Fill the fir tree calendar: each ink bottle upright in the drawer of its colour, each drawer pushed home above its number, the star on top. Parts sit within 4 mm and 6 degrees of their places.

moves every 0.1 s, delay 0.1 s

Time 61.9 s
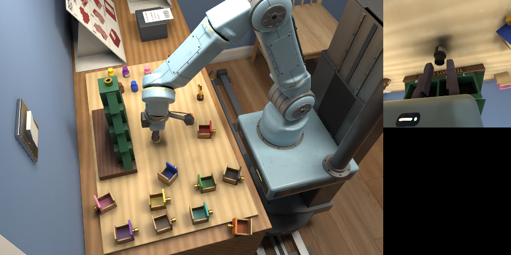C553 R467710400487599497522500403028e534606416

R500505502
R499502504
hold
R500500501
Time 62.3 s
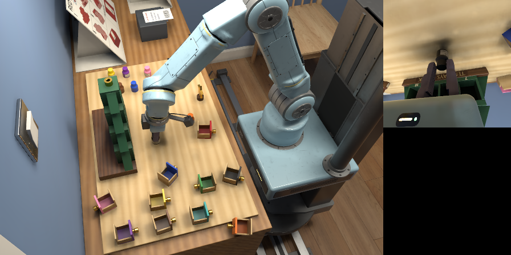C553 R467711401486599497523500403022e534606416

R500500500500500500493
hold
R500500500
hold
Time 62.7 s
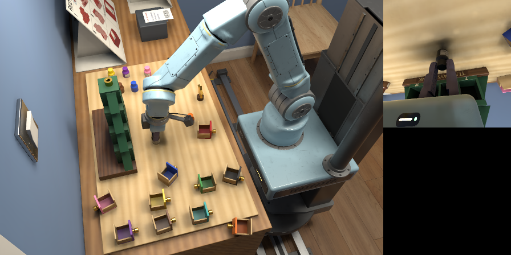C553 R467711401486599497523500403018e534606416

R500499500500500500496
R501493500500501500500
R503486498500502500500
R514481492500505500500
R526479485500508500500
